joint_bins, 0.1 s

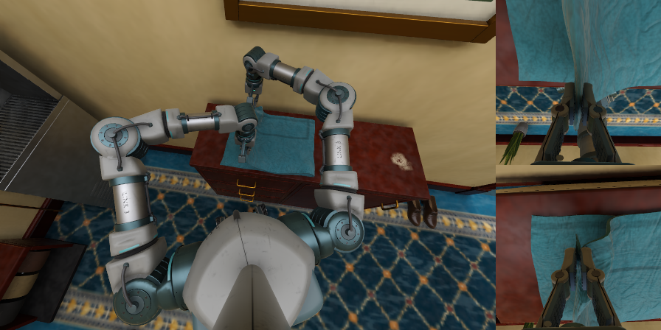R joints 109 26 -110 64 -73 84 -120, 633 -201 950, 1 -1 -100, -42 -91 0, 4. L joints 113 2 -102 96 108 -77 65, 399 -98 953, 0 -1 -100, -43 -90 1, 6. Torso joints 300. Base. Head -16 68. Camera 94 -18 1578, 36 -10 -93, -28 -96 0

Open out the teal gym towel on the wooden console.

128 128 128 128 128 129 128 11 128 128 128 128 128 128 128 11 128 128 128 128 128 128
